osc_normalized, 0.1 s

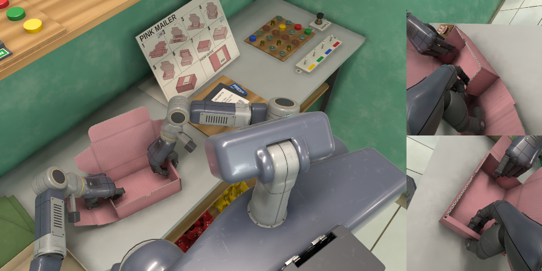R 482 -45 45, -3 -25 -97, 11 96 -26, 14, tips 15 30 123, 23 59 125, 7 59 125, -10 41 63, -21 39 57. L 498 174 28, 12 -2 -99, 18 98 0, 26, tips 16 -18 107, 16 -75 108, 6 -44 74, -10 -40 66, -22 -39 60. Base. Camera -184 289 1117, 52 -36 -78, -58 -81 -1

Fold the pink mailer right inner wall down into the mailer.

[0.001, 0.002, 0.004, 0.054, -0.009, 0.000, 0.79, 0.000, 0.000, 0.000, 0.000, 0.000, 0.000, 0.000, 0.000, 0.000, 0.000, 0.000, 0.000, 0.000, 0.000, 0.000, 0.000, 0.000, 0.000, 0.000, 0.000, 0.000, 0.45, 0.000, 0.000, 0.000, 0.000, 0.000, 0.000, 0.000, 0.000, 0.000, 0.000, 0.000, 0.000, 0.000, 0.000, 0.000, 0.000, 0.000, 0.000]
